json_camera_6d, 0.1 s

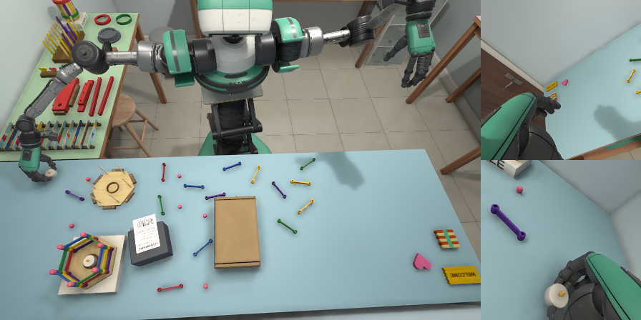R -775 54 980, -1 48 88, -21 86 -47, 29, tips 15 24 124, 21 68 126, 4 67 125, -12 62 122, -27 63 109. L 484 -278 746, -1 49 87, -21 -85 48, 96, tips 15 12 123, 21 -106 124, 4 -106 125, -13 -107 122, -28 -104 102. Base. Camera 912, 1 -48 -88
{"right": {"position": [-0.775, 0.054, 0.980], "rotation": [0.979, 0.186, -0.089, -0.206, 0.859, -0.469], "gripper": 0.029, "thumb": [0.015, 0.024, 0.124], "index": [0.021, 0.068, 0.126], "middle": [0.004, 0.067, 0.125], "ring": [-0.012, 0.062, 0.122], "little": [-0.027, 0.063, 0.109]}, "left": {"position": [0.484, -0.278, 0.746], "rotation": [-0.978, 0.174, -0.115, -0.208, -0.853, 0.478], "gripper": 0.096, "thumb": [0.015, 0.012, 0.123], "index": [0.021, -0.106, 0.124], "middle": [0.004, -0.106, 0.125], "ring": [-0.013, -0.107, 0.122], "little": [-0.028, -0.104, 0.102]}, "base": [0.000, 0.000, 0.000]}

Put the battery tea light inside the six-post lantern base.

{"right": {"position": [-0.760, 0.045, 0.960], "rotation": [0.979, 0.182, -0.087, -0.201, 0.859, -0.470], "gripper": 0.014, "thumb": [0.016, 0.033, 0.122], "index": [0.021, 0.062, 0.124], "middle": [0.004, 0.064, 0.124], "ring": [-0.012, 0.062, 0.122], "little": [-0.027, 0.064, 0.109]}, "left": {"position": [0.484, -0.278, 0.746], "rotation": [-0.978, 0.174, -0.115, -0.208, -0.853, 0.478], "gripper": 0.096, "thumb": [0.015, 0.012, 0.123], "index": [0.021, -0.106, 0.124], "middle": [0.004, -0.106, 0.125], "ring": [-0.013, -0.107, 0.122], "little": [-0.028, -0.104, 0.102]}, "base": [0.000, 0.000, 0.000]}
